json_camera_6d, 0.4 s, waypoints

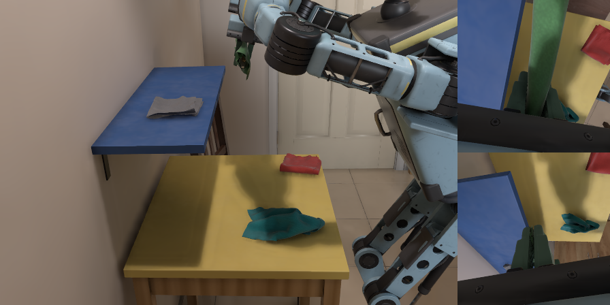R 36 -354 1387, -22 97 15, 98 21 5, 4. L 35 -257 1264, -19 79 59, 98 20 6, 17. Base. Camera 715, -5 -90 -44
{"right": {"position": [0.036, -0.354, 1.387], "rotation": [-0.016, -0.154, 0.988, 0.976, 0.211, 0.049], "gripper": 0.004}, "left": {"position": [0.035, -0.257, 1.264], "rotation": [0.068, -0.585, 0.808, 0.979, 0.195, 0.059], "gripper": 0.017}, "base": [0.000, 0.000, 0.000]}

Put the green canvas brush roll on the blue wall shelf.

{"right": {"position": [-0.052, -0.353, 1.393], "rotation": [-0.057, -0.162, 0.985, 0.943, 0.315, 0.106], "gripper": 0.004}, "left": {"position": [-0.055, -0.256, 1.270], "rotation": [0.079, -0.580, 0.811, 0.949, 0.293, 0.117], "gripper": 0.016}, "base": [0.000, 0.000, 0.000]}
